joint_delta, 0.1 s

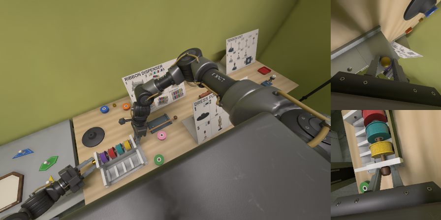R joints 79 11 -114 96 -44 5 -98, 397 13 95, -26 39 -89, 96 6 -26, 26. L joints 20 67 -79 107 8 18 -11, 379 252 90, 44 -83 -35, 69 6 72, 34. Torso joints 854. Base. Camera 114 -30 738, 51 -25 -83, -44 -90 0

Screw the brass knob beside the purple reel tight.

R500502500501500501499486 L613500515491249508782500 B500500500
